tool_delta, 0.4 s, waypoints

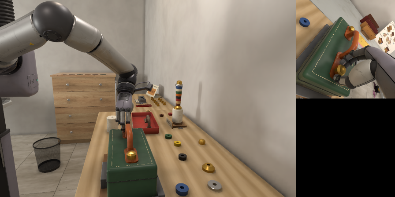R -68 226 580, -1 100 0, -6 0 -100, 24, tips 13 21 104, 20 58 105, 6 57 105, -8 34 55. Base. Camera 1168, 0 21 98, 100 -2 0

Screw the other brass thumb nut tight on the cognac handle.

R500500500500500500478t502517496i499489497m499488496r500500498 B500500500
